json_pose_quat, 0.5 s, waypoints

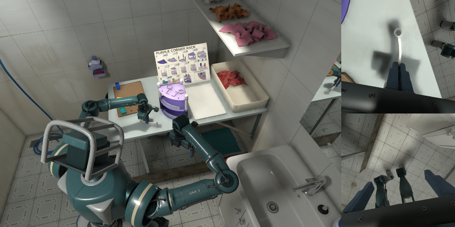R 381 -202 227, 0 0 -100, -18 -98 0, 110. L 576 166 47, 1 -1 -100, -100 -5 -1, 3. Base. Camera -153 -491 1165, 57 36 -74, 48 -88 -6
{"right": {"position": [0.381, -0.202, 0.227], "rotation": [0.001, 0.996, -0.088, 0.000], "gripper": 0.110}, "left": {"position": [0.576, 0.166, 0.047], "rotation": [0.000, 0.724, -0.689, 0.006], "gripper": 0.003}, "base": [0.000, 0.000, 0.000]}

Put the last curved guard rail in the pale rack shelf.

{"left": {"position": [0.577, 0.167, 0.051], "rotation": [0.001, 0.255, -0.967, -0.005], "gripper": 0.000}}
